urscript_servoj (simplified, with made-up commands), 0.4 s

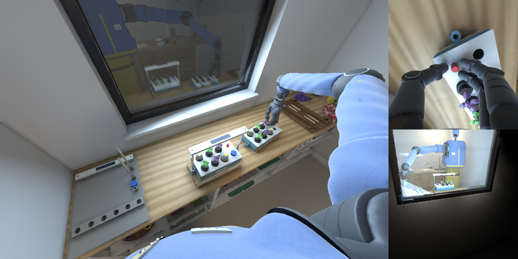R joints 87 53 -122 50 -65 20 -80, 793 -793 98, -6 0 -100, -99 15 6, 22, tips 0 -22 176, 15 23 178, -15 22 177. Torso joints 930. Base. Camera 136 -27 884, 66 -14 -74, -21 -98 -1
servoj([1.5216, 0.9263, -2.1328, 0.8675, -1.1293, 0.3486, -1.4017])
rq_move(218)
set_thumb([0.000, -0.022, 0.176])
set_index([0.015, 0.023, 0.178])
set_middle([-0.015, 0.022, 0.177])
set_torso([0.930])
set_base([0.000, 0.000, 0.0000])

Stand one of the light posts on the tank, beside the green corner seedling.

servoj([1.5724, 0.9531, -2.1299, 0.9163, -1.1695, 0.3271, -1.3998])
rq_move(219)
set_index([0.015, 0.022, 0.178])
set_middle([-0.015, 0.021, 0.177])
set_base([0.000, 0.000, -0.0003])
